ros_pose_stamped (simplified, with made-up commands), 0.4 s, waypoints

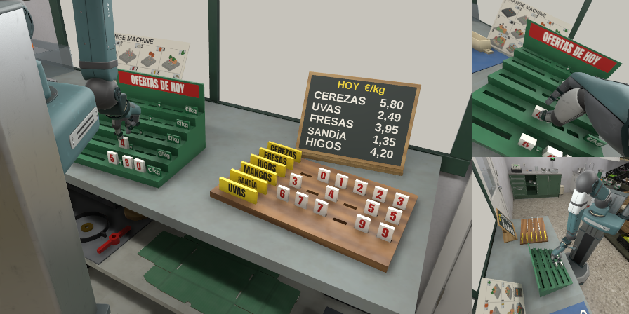R 511 -18 99, 25 26 -93, 88 -47 10, 8, tips 15 31 124, 15 63 126, 6 45 72. Base. Camera -441 -326 567, 87 -1 -49, 0 -100 2
pose: {position: {x: 0.5108, y: -0.0177, z: 0.0995}, orientation: {x: -0.840, y: -0.511, z: -0.176, w: 0.048}}
gripper: {position: 0.0081}
thumb: {thumb_x: 0.0150, thumb_y: 0.0307, thumb_z: 0.1243}
index: {index_x: 0.0154, index_y: 0.0633, index_z: 0.1257}
middle: {middle_x: 0.0060, middle_y: 0.0445, middle_z: 0.0718}
base: {forward: 0.0000, left: 0.0000, turn_left: 0.000}

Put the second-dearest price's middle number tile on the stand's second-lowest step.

pose: {position: {x: 0.4737, y: -0.1482, z: 0.1288}, orientation: {x: -0.880, y: -0.463, z: -0.111, w: -0.004}}
gripper: {position: 0.0107}
thumb: {thumb_x: 0.0150, thumb_y: 0.0287, thumb_z: 0.1243}
index: {index_x: 0.0153, index_y: 0.0644, index_z: 0.1256}
middle: {middle_x: 0.0064, middle_y: 0.0435, middle_z: 0.0738}
base: {forward: -0.0001, left: 0.0000, turn_left: 0.000}
